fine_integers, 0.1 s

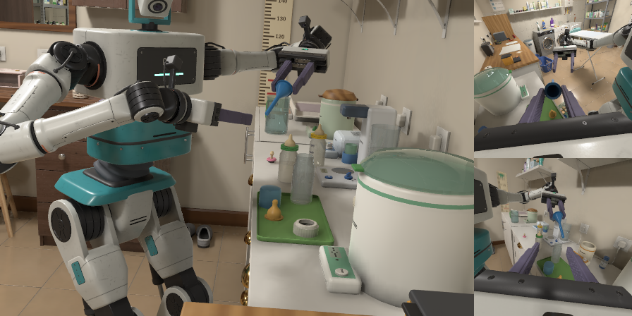R 401 -39 254, 1 98 -20, 100 0 0, 70. L 408 150 311, 21 -87 -45, -97 -24 0, 44. Base. Camera 1126 -909 453, -61 75 -25, 77 64 6
40141,-3934,25389,-13593,-13552,-11118,7040,40801,15007,31118,17548,-13733,10826,4421,0,0,0

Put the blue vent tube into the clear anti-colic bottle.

40264,-2299,20861,-14628,-13571,-11200,8038,41468,15845,30390,18811,-14754,9566,4139,2,-2,0
